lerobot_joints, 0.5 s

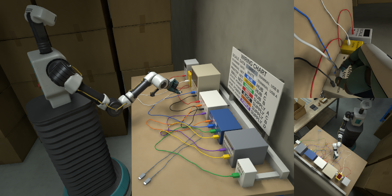R joints 33 11 82 28 -61 -79, 673 -297 936, 62 -36 -69, 50 87 0, 4, tips 15 34 124, 17 60 126, 6 45 62, -10 43 56, -22 42 51. Torso joints 370. Base. Camera -105 -1208 1658, 42 73 -53, 83 -55 -10
{"j1.pos": 33.5, "j2.pos": 11.4, "j3.pos": 82.2, "j4.pos": 27.6, "j5.pos": -60.6, "j6.pos": -78.9, "grip.pos": 4, "thumb_x.pos": 15.0, "thumb_y.pos": 33.9, "thumb_z.pos": 124.2, "index_x.pos": 17.0, "index_y.pos": 60.4, "index_z.pos": 125.9, "middle_x.pos": 6.4, "middle_y.pos": 45.1, "middle_z.pos": 62.0, "ring_x.pos": -10.1, "ring_y.pos": 43.0, "ring_z.pos": 55.7, "little_x.pos": -21.9, "little_y.pos": 41.7, "little_z.pos": 50.6, "t1.pos": 370.2, "forward.pos": 0.0, "left.pos": 0.0, "turn_left.pos": 0.0}

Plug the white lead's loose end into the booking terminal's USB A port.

{"j1.pos": 33.8, "j2.pos": 10.9, "j3.pos": 81.6, "j4.pos": 27.1, "j5.pos": -60.6, "j6.pos": -79.0, "grip.pos": 0, "thumb_x.pos": 17.3, "thumb_y.pos": 48.8, "thumb_z.pos": 119.4, "index_x.pos": 18.5, "index_y.pos": 45.8, "index_z.pos": 120.7, "middle_x.pos": 6.4, "middle_y.pos": 44.7, "middle_z.pos": 62.6, "ring_x.pos": -10.2, "ring_y.pos": 43.3, "ring_z.pos": 55.5, "little_x.pos": -21.5, "little_y.pos": 41.6, "little_z.pos": 50.9, "t1.pos": 370.1, "forward.pos": 33.3, "left.pos": 20.7, "turn_left.pos": 0.0}
